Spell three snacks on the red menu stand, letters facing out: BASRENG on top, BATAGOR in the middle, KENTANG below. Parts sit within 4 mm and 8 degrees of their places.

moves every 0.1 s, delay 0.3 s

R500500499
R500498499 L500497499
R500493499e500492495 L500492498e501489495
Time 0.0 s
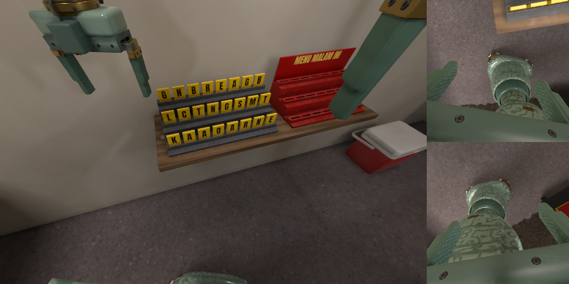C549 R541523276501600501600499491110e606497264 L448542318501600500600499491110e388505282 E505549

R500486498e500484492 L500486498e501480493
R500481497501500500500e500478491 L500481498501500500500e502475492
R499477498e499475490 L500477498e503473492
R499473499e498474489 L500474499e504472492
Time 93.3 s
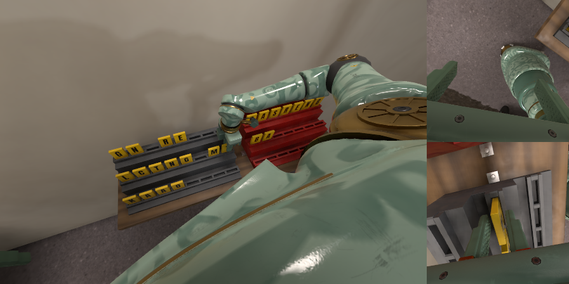C556 R512640335501600500534500406023e578556334 L389598233500600501579500562110e376532163 E462556

R500500499500500500477
hold
hold
hold
R501499500
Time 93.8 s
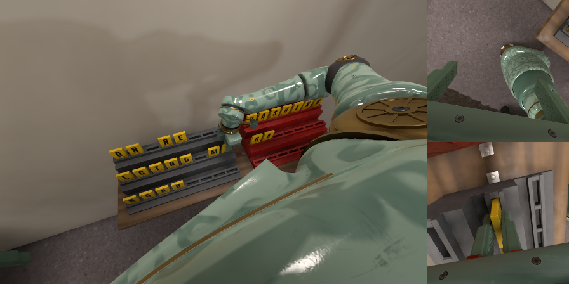C556 R512640334501600501534500406008e578556334 L389598233500600501579500562110e376532163 E462556

R501497500
R500493500
R500488500
R500481499
R501471498
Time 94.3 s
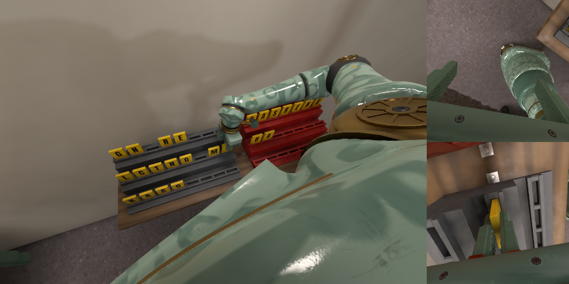C556 R512638334500600500534500406008e579556334 L389598233500600501579500562110e376532163 E462556

R503464495
R507465491
R514472490
R528482497
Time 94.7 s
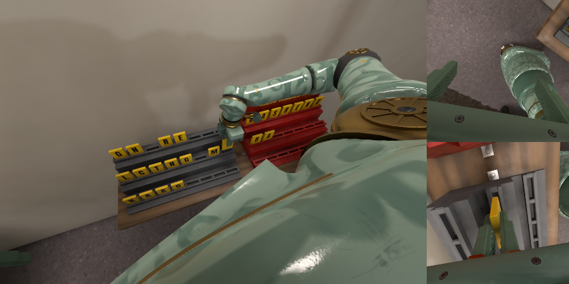C556 R512627333500600501533501406008e582551334 L389598233500600501579500562110e376532163 E462556

R541491506
R548496512
R550499515500500499500
R550500517
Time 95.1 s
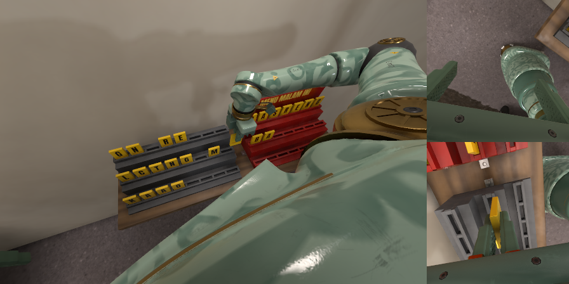C556 R524618332500600500533500406008e594543327 L389598233500600501579500562110e376532163 E462556

R551500517
R551499517e521484470
R550500517e518486472
R549501518e513488477
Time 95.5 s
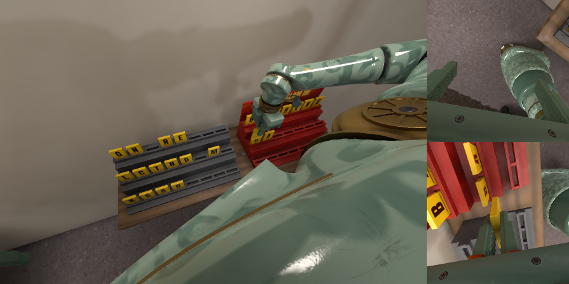C556 R546618339501600500533500406008e607534313 L389598233500600501579500562110e376532163 E462556

R545503519e509492483
R534509519
R520516519
R507526516
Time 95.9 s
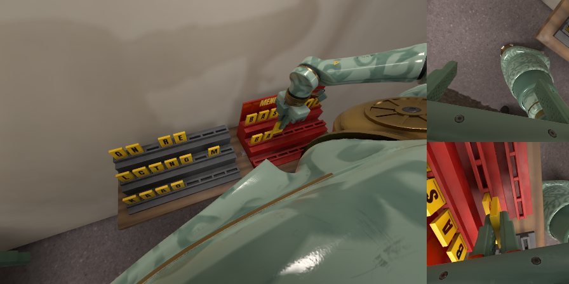C556 R567619347501600500533499406008e613529303 L389598233500600501579500562110e376532163 E462556

R499532511
R498528505
R499519501
R499508500
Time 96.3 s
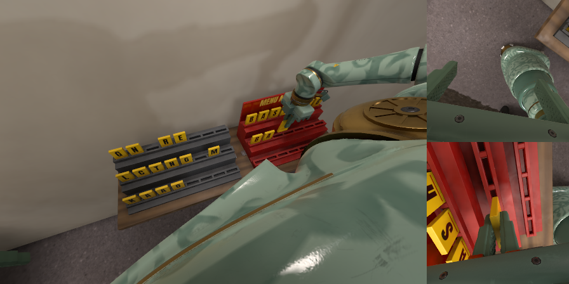C556 R572629354501600499534499406008e610532308 L389598233500600501579500562110e376532163 E462556

hold
hold
R500504499
R500508499
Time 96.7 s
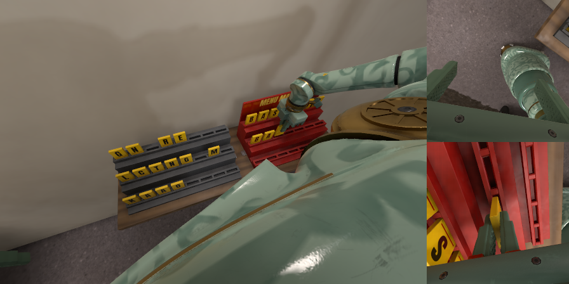C556 R572634354502600500534499406008e608534311 L389598233500600501579500562110e376532163 E462556

R499510499500501500500
R500510500
R500509500
R500506500
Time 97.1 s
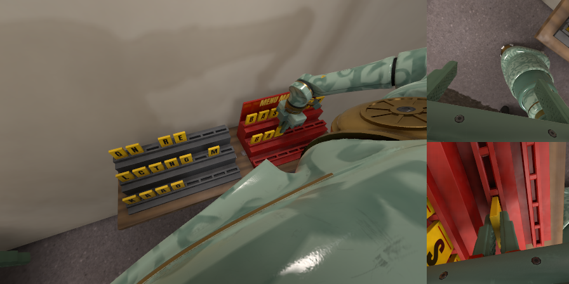C556 R572637354502600500533499406008e607535312 L389598233500600501579500562110e376532163 E462556

hold
hold
hold
R500500500
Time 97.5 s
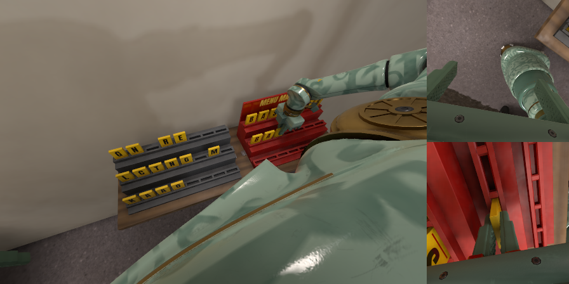C556 R572640354501600500533499406008e607536314 L389598233500600501579500562110e376532163 E462556

hold
hold
hold
R500500500500500500515
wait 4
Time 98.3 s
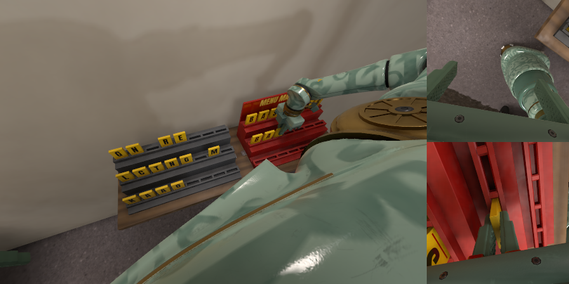C556 R572640354501600500533499406023e607536314 L389598233500600501579500562110e376532163 E462556

R500493500
R500484499
R499473498
R496466497
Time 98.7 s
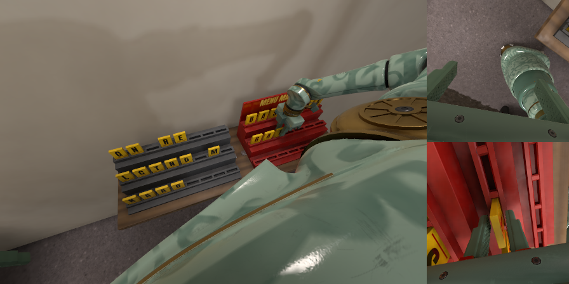C556 R572640354502600500533499406023e607536314 L389598233500600501579500562110e376532163 E462556

R485470492
R471479486
R461490481
R455499477
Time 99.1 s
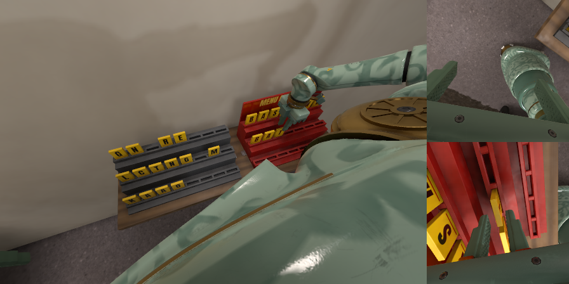C556 R570627353501600500533500405023e610532309 L389598233500600501579500562110e376532163 E462556

R452504476
R452505477
R452505476
R452504476
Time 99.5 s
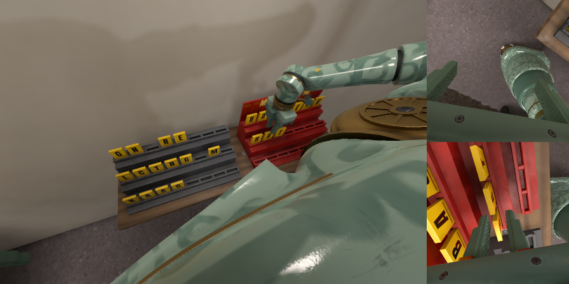C556 R550624343501600500533500405023e606535314 L389598233500600501579500562110e376532163 E462556

R453504476
R453505476e464521527
R453505476
R453504477
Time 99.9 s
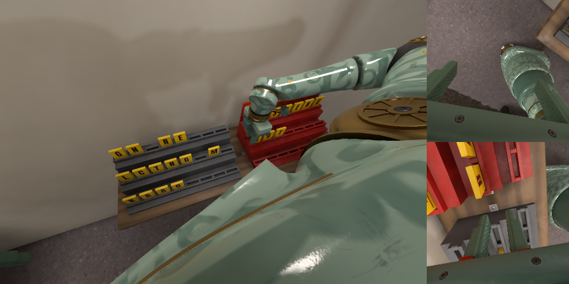C556 R528626333501600500533500405023e595544326 L389598233500600501579500562110e376532163 E462556

R453504476
R452504476500499501500
R452504476
R453504476
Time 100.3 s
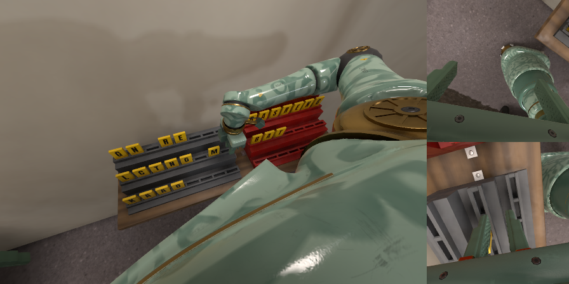C556 R507629323501600501533500406023e575554336 L389598233500600501579500562110e376532163 E462556

R453504476
R453504476
R453504476
R452504476
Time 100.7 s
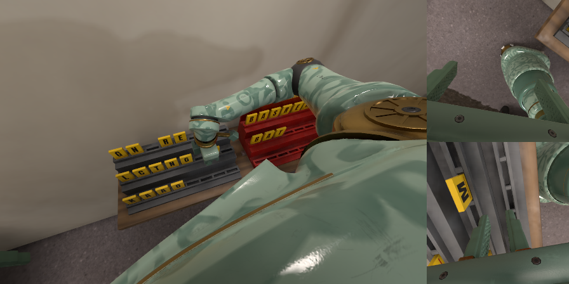C556 R486631312501600501533501406023e551563340 L389598233500600501579500562110e376532163 E462556

R452504476
R453505476e448502486
R458512478e455503483
R464520482e463508481
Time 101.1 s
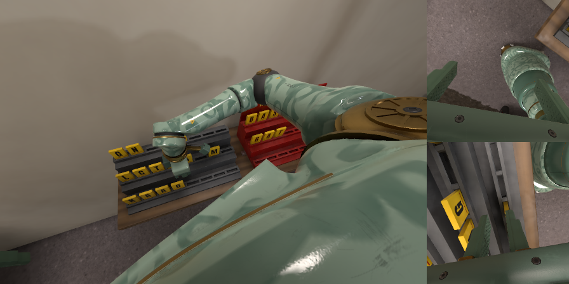C556 R465633302501600501534501406023e527568336 L389598233500600501579500562110e376532163 E462556

R477529488e476510484
R490535495e490514487
R498532499
R501524500
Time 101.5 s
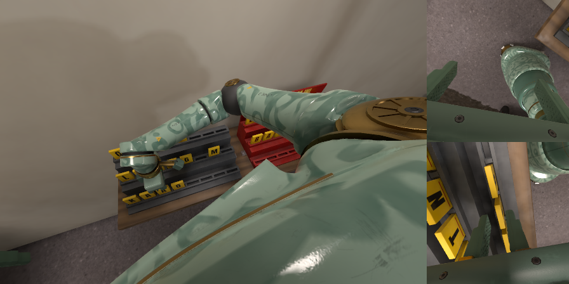C556 R449641294501600502534501406023e510570329 L389598233500600501579500562110e376532163 E462556

R501513501
hold
R501500501500501500500
R501500500
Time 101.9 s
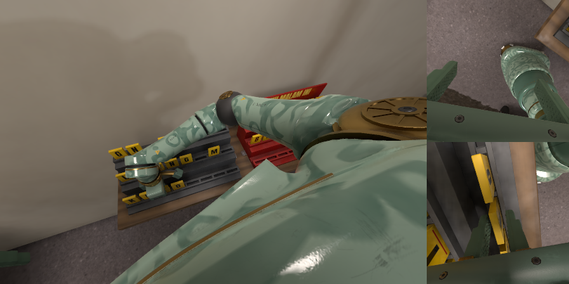C556 R448651294500600502534502406023e510575325 L389598233500600501579500562110e376532163 E462556

R501500500500500500477
hold
hold
hold
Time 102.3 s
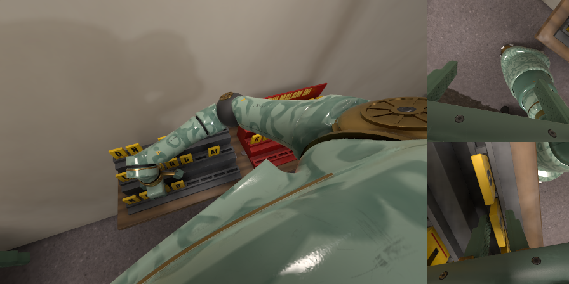C556 R448652294500600502533502406008e510575325 L389598233500600501579500562110e376532163 E462556

hold
R500497500
R500495500
R500489500
R500482500
R501472498
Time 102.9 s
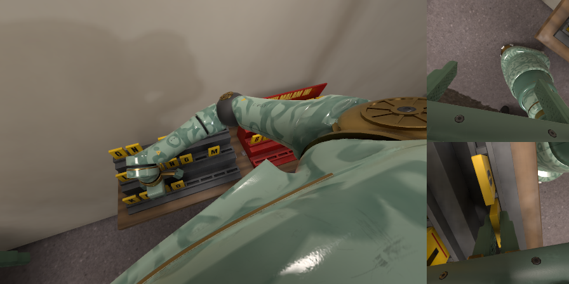C556 R448651294500600502534502406008e510575326 L389598233500600501579500562110e376532163 E462556

R503464495
R507465491
R514472488
R526480496
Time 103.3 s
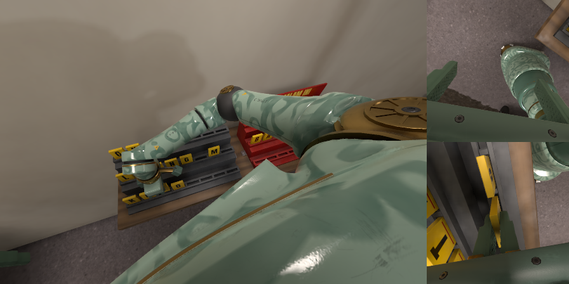C556 R449641293500600502533502406008e510569329 L389598233500600501579500562110e376532163 E462556

R538487508
R547493517
R550495522
R550496524
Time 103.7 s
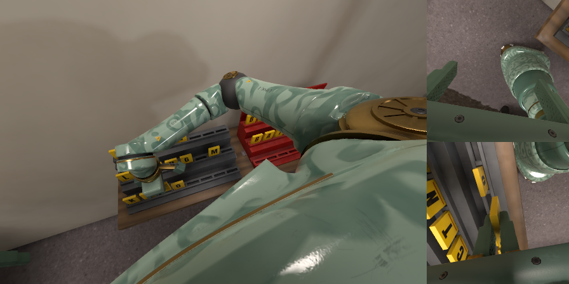C556 R457630291500600502533502406008e517563335 L389598233500600501579499562110e376532163 E462556

R550496525
R550496525
R550496525
R551496524
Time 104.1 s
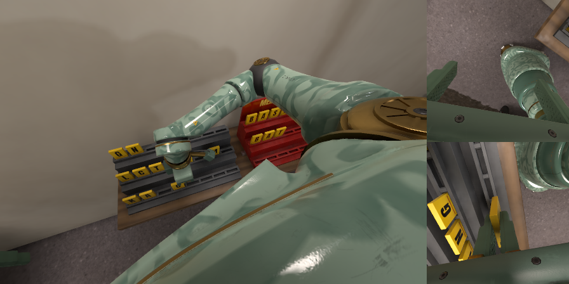C556 R478628300500600501533501406008e540559342 L389598233500600501579499562110e376532163 E462556

R550495524
R549495524
R549495524
R549495524
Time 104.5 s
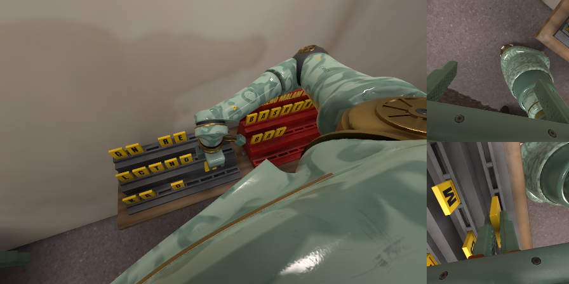C556 R500626311500600501533501406008e568551340 L389598233500600501579499562110e376532163 E462556

R550495524
R549495524
R549495524
R549495524
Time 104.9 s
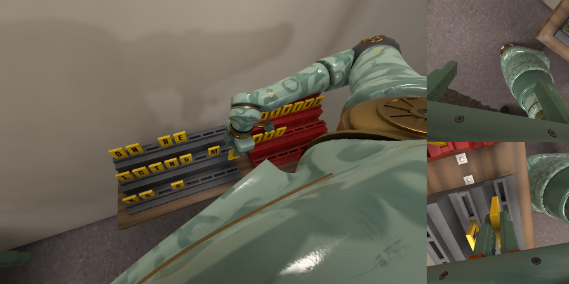C556 R522624322500600500533500406008e593543328 L389598233500600501579500562110e376532163 E462556

R549495524
R549495524
R549495524
R549494524e514493473
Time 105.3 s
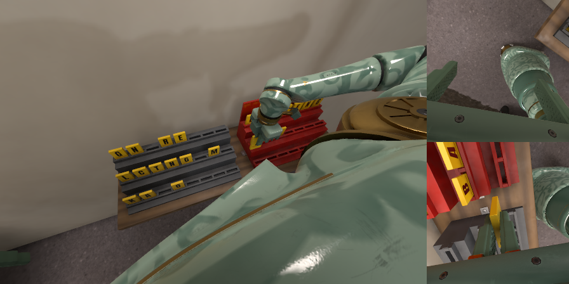C556 R544622332500600500533500406008e608535311 L389598233500600501579500562110e376532163 E462556

R549494524
R548496524
R547497524
R538503524
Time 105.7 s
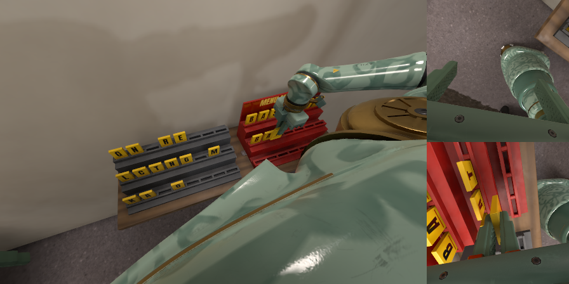C556 R566619343501600500533500406008e615531299 L389598233500600501579500562110e376532163 E462556

R525510524e497508509
R511521520
R501531515
R497531508
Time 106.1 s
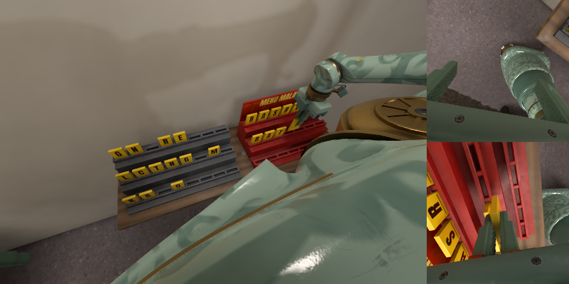C556 R584620353501600499533499406008e615531298 L389598233500600501579500562110e376531163 E462556

R497523502
R499512499
hold
R500500499
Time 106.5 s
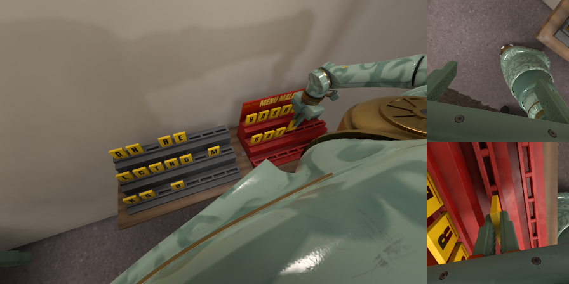C556 R586632359502600499533499406008e611535306 L389598233500600501579500562110e376532163 E462556

hold
hold
hold
hold
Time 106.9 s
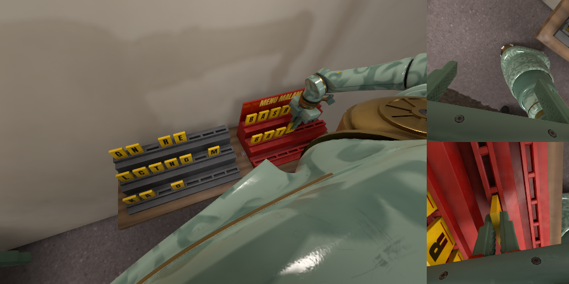C556 R586634358501600500533499406008e611535307 L389598233500600501579500562110e376532163 E462556

R501499500
R501500501
R501502501
R500505500
R500506499
R500505499
R500505500
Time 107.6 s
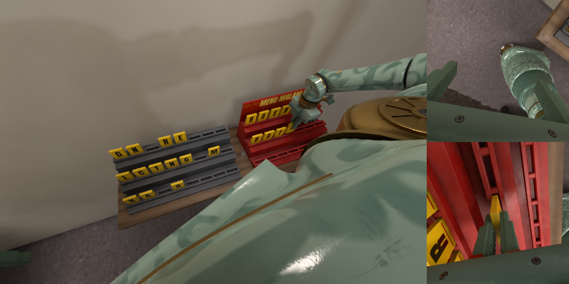C556 R586635359502600500533499406008e611535308 L389598233500600501579500562110e376532163 E462556

R500505500
R500505500
R500504500
hold
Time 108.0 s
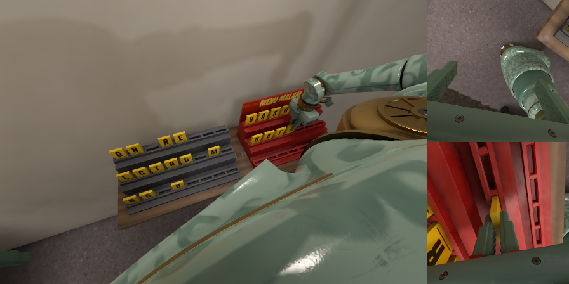C556 R586638359501600500533499406008e610536309 L389598233500600501579500562110e376532163 E462556

hold
hold
R500500500
hold
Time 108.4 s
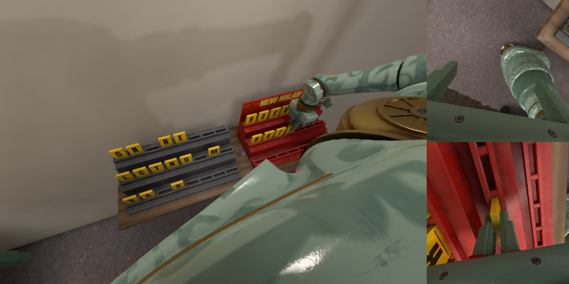C556 R586639359501600500533499406008e610536309 L389598233500600501579500562110e376532163 E462556

hold
hold
R500500500500500500515
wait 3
R500496500
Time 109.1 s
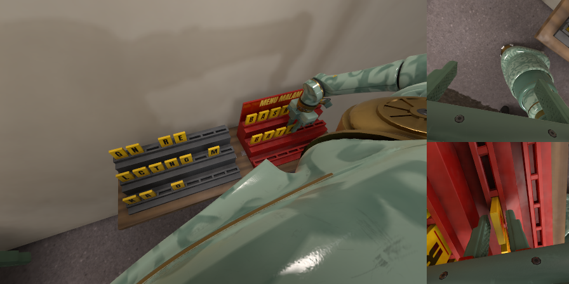C556 R586639359501600500533499406023e610536309 L389598233500600501579500562110e376532163 E462556

R500488500
R499478499
R496467498500499500500
R489464496
R473471493
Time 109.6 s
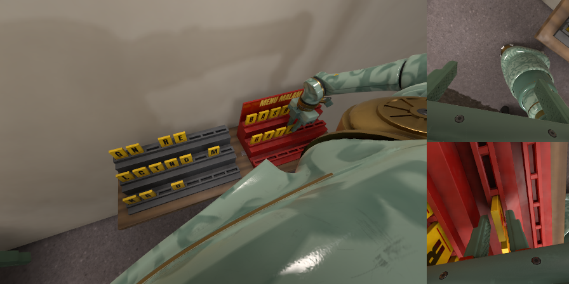C556 R586635359501600500533499406023e611535307 L389598233500600501579500562110e376532163 E462556

R458480491
R450489489499500500500
R447494488
R446496487
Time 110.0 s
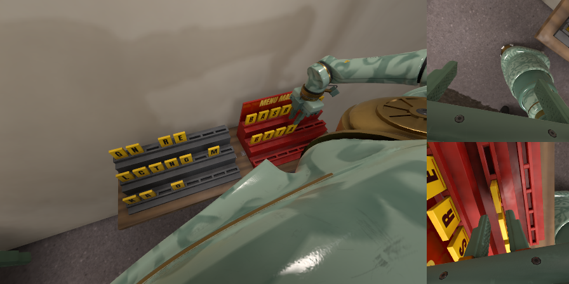C556 R577622357501600500534500406023e612532305 L389598233500600501579500562110e376532163 E462556

R446497487499500501500
R446497488499500502500
R446496488
R445496488500500502500
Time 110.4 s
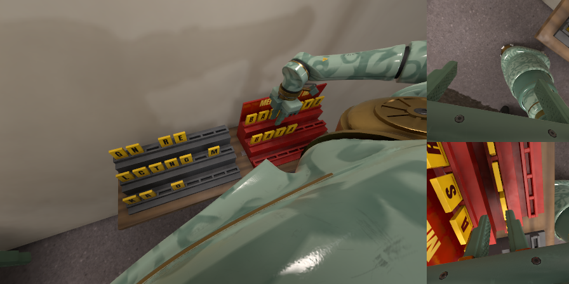C556 R557619352502600500534499406023e608534311 L389598233500600501579500562110e376532163 E462556

R446496488e469509529
R447496488
R446496488500500502500
R446496488499500502500
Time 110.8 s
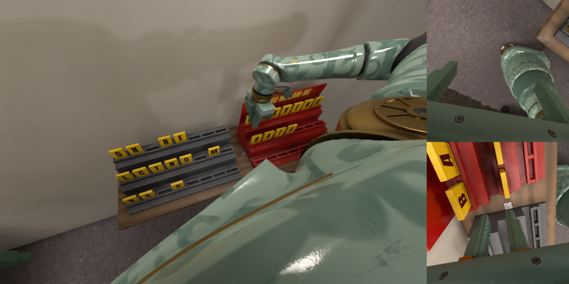C556 R529618347499600499533500406023e594541327 L389598233500600501579500562110e376532163 E462556

R446496488499500502500
R446496488
R446496487500500502500
R446496488
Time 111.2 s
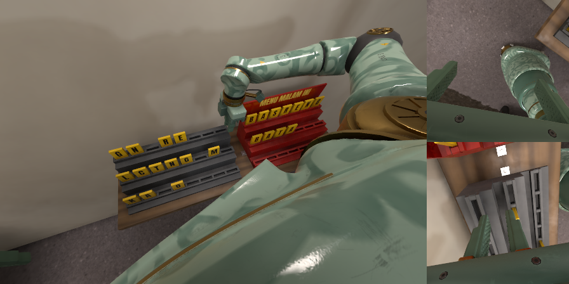C556 R505616342497600499533500406023e575544338 L389598233500600501579500562110e376532163 E462556

R447496488500500502500
R446496487
R446496487499500502500
R446495487
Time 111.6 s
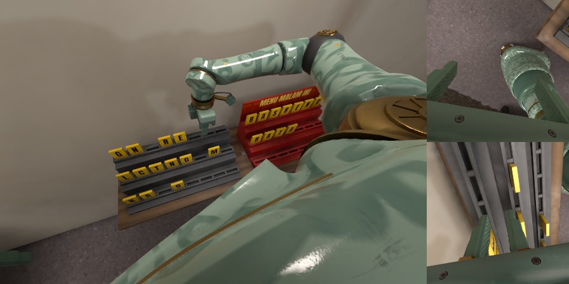C556 R481614336496600499533501406023e553548344 L389598233500600501579500562110e376532163 E462556

R446495488500500502500
R447496488500500502500
R447496488500500502500
R446496488500500502500
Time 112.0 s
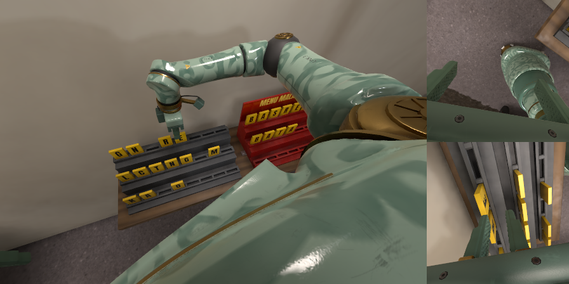C556 R457612331494600498533500406023e529549343 L389598233500600501579500562110e376532163 E462556

R446496488500500502500
R447497488
R449501489
R454509490
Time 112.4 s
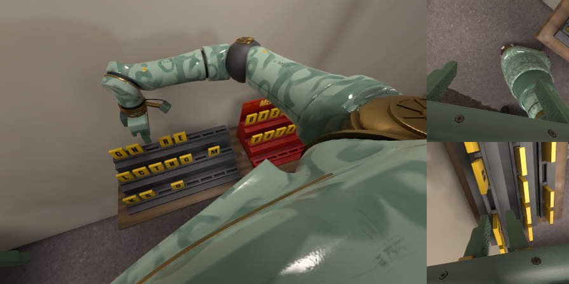C556 R433611325492600498533501406023e507549335 L389598233500600501579500562110e376532163 E462556

R464519493
R480531497
R493536500
R500530502
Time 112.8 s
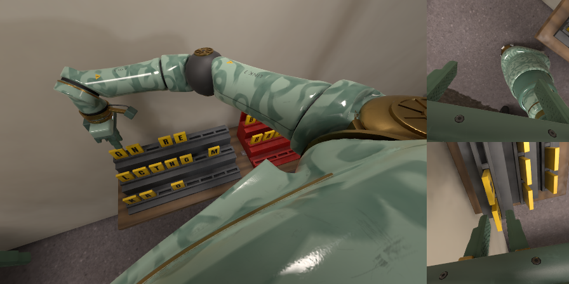C556 R412613320492600498533501406023e487550319 L389598233500600501579500562110e376532163 E462556

R501519502500500501500
R501508502
R501502501
hold
